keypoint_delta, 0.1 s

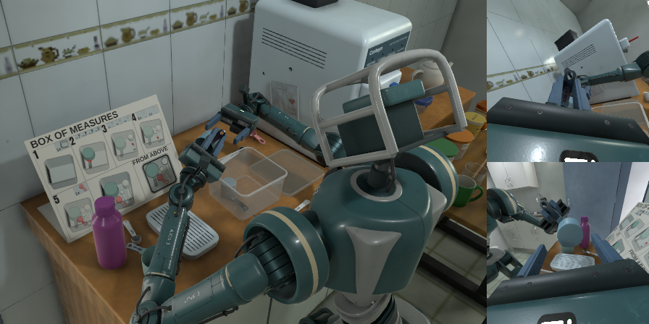R -15 717 1113, -48 0 -87, -87 -14 48, 86. L -23 663 1016, 40 -36 84, 78 61 -10, 19. Base. Camera 956, 4 59 80, 100 -6 0

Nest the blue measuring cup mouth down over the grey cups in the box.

R497501499503498500502499499 L500500500493494501507505499 B500500500
